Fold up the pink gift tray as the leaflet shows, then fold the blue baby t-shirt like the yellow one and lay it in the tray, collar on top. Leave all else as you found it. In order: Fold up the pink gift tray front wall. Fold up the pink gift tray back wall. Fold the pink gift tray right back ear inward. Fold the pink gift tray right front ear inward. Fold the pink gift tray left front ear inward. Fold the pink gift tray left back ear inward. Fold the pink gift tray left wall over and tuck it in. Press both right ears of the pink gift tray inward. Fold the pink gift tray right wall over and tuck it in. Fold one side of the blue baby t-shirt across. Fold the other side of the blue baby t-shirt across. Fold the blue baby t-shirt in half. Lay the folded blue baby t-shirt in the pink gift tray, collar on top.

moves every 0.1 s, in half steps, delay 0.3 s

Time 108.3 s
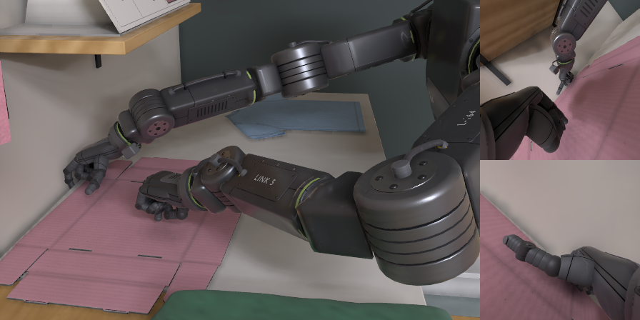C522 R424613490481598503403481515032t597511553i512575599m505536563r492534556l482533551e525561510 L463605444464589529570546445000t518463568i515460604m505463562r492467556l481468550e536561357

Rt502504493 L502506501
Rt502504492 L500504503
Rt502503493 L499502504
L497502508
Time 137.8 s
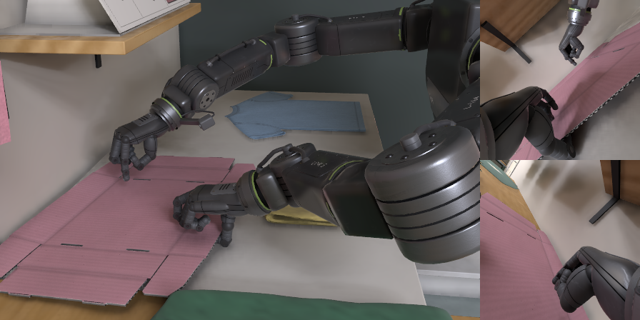C522 R448599472473594478428465439000t518537568i515540604m505537562r492534556l481532551e528550547 L478607435461591512588541475027t513488591i513433592m505463563r492466556l482467550e537553355

R538502473501464498500
R537502475498464499500
R535502477498466499500
R533504477498468499500
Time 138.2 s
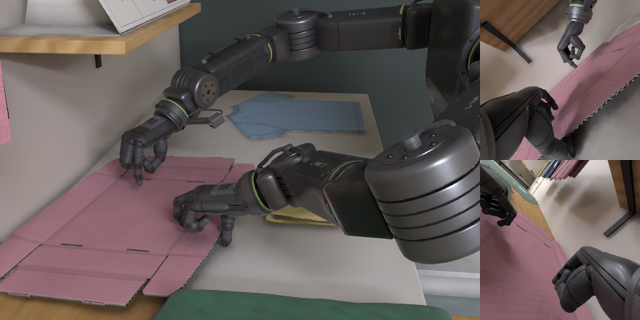C522 R453600468478594475440466427000t518537568i515540604m505537562r492534556l481532551e528551547 L478607435461591512588541475027t513488591i513433592m505463563r492466556l482467550e537553355

R531504479500468500500
R529506479500470500500
R526506479500472500500
R522510481500474500500
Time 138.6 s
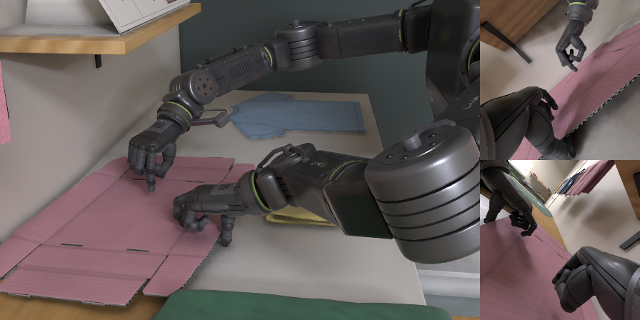C522 R459600464484594471455467417000t518537568i515540604m505537562r492534556l481532551e529557546 L478607435461591512588541475027t513488591i513433592m505463563r492466556l482467550e537553355

R519518485501476498500
R514522488500482500500
R509520494500488500500
R506516499
